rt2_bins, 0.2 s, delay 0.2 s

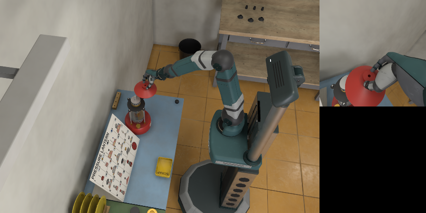R 552 -203 369, 35 24 -91, 57 -82 0, 20, tips 16 23 124, 16 70 125, 6 45 63. Base. Camera 280 920 1763, 10 -57 -81, -99 -16 0

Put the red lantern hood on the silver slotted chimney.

0 138 138 128 128 128 134 243 128 128 128 128 128 128 128 128 128 128 128 128
